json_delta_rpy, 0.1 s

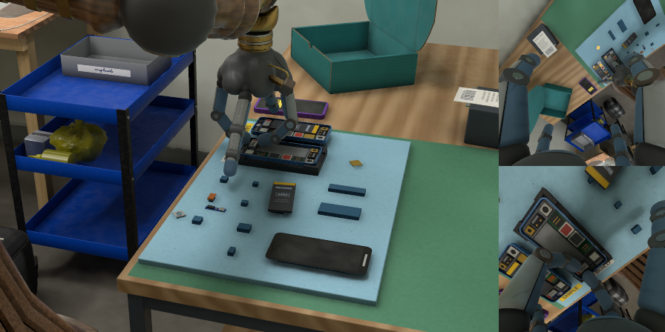R 546 148 29, 1 -2 -100, -100 7 -1, 12, tips 0 -16 163, 143 0 160, 0 16 162, -143 0 160. L 738 285 449, 0 0 -100, 0 -100 0, 195, tips 0 110 179, 110 0 179, 0 -110 179, -110 0 179. Camera 794 -1040 629, -19 86 -47, 98 22 1

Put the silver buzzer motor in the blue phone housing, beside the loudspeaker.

{"right": {"position": {"x": -0.1, "y": 0.3, "z": 1.3}, "grip": 0.09, "thumb": {"thumb_x": 0.0, "thumb_y": -1.9, "thumb_z": 0.0}, "index": {"index_x": 1.5, "index_y": 0.0, "index_z": -1.0}, "middle": {"middle_x": 0.0, "middle_y": 2.2, "middle_z": 0.3}}}
